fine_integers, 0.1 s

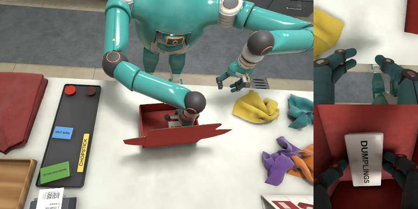R 561 48 22, 1 1 -100, -99 -13 -1, 66, tips 0 -42 146, 12 41 147, -12 41 147. L 416 226 136, 5 0 -100, -1 -100 0, 34, tips 0 26 145, 12 -25 146, -12 -25 147. Base. Camera 807 -104 742, -44 6 -90, -2 100 7
56149,4750,2242,-23517,20582,-20,6638,0,-4246,14573,1151,4138,14658,-1151,4064,14673,41615,22649,13613,31366,-143,790,3374,0,2589,14498,1152,-2478,14631,-1151,-2513,14665,0,0,0

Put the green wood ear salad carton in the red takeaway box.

56149,4750,3042,-23516,20583,-20,6730,0,-4291,14574,1152,4197,14658,-1152,4116,14674,41613,22649,13615,31378,-128,813,3375,0,2595,14502,1151,-2512,14639,-1151,-2533,14689,-3,-12,1
